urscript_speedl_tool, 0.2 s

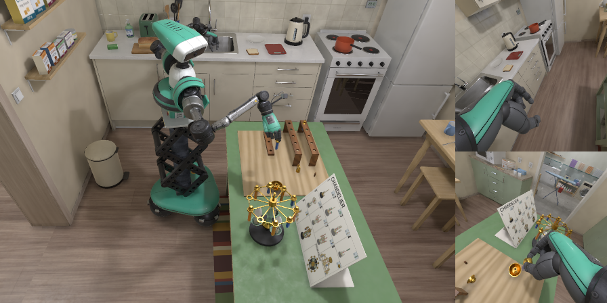R 284 940 1125, 33 94 7, 16 2 -99, 1, tips 15 36 124, 16 59 125, 7 45 63, -10 43 56, -22 42 51. L -58 899 2036, 19 97 -18, -68 0 -73, 16, tips 15 -25 124, 15 -69 126, 6 -43 74, -10 -40 66, -22 -39 59. Base. Camera 1278, 3 68 73, 100 -4 0

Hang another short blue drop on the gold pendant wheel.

speedl(in_tool([-0.091, 0.207, -0.076, -0.11, 0.00, 0.30]), a=5) # right
rq_move(254) # right
set_thumb([0.000, 0.000, 0.000]) # right
set_index([0.000, 0.000, 0.000]) # right
set_middle([0.000, 0.000, 0.000]) # right
set_ring([0.000, 0.000, 0.000]) # right
set_little([0.000, 0.000, 0.000]) # right
speedl(in_tool([0.000, 0.000, 0.000, 0.00, 0.00, 0.00]), a=5) # left
rq_move(212) # left
set_thumb([0.000, 0.000, 0.000]) # left
set_index([0.000, 0.000, 0.000]) # left
set_middle([0.000, 0.000, 0.000]) # left
set_ring([0.000, 0.000, 0.000]) # left
set_little([0.000, 0.000, 0.000]) # left
set_base([0.000, 0.000, 0.00])
